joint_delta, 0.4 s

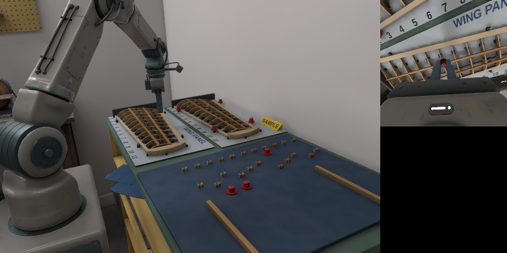R joints -33 34 17 89 -11 59 69, 457 390 83, 0 0 -100, -27 -96 0, 13. Torso joints 510. Base. Camera 161 -662 387, 34 88 -34, 92 -39 -7

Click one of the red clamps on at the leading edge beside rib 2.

R390527503454493521603487 B500500500
